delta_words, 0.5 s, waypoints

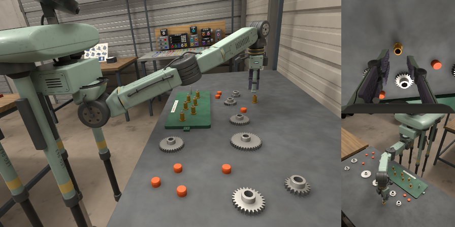R 348 311 893, -1 100 0, -31 0 -95, 34. Base. Camera 387, -5 41 91, 99 11 0

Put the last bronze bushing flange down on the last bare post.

R right 7 down 7 near 2 tipright 1
